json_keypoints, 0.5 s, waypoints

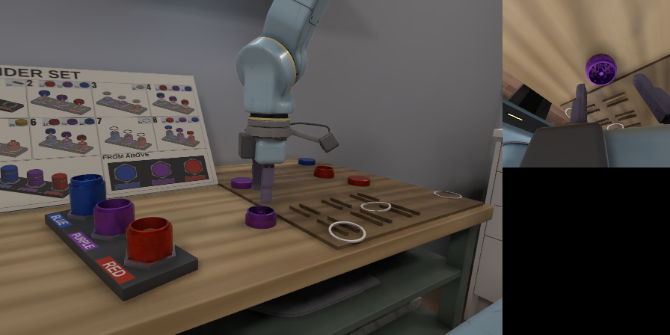R 476 153 57, 0 1 -100, 93 -35 0, 63. Base. Camera 73 430 206, 83 -51 -21, -52 -85 2
{"arm": {"points": [475.9, 151.8, 177.3, 437.7, 167.7, 57.3, 515.1, 138.3, 57.3]}, "base": [0.0, 0.0, 0.000]}

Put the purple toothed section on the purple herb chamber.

{"arm": {"points": [473.7, 151.2, 141.9, 435.3, 167.2, 22.0, 512.7, 137.6, 21.9]}}
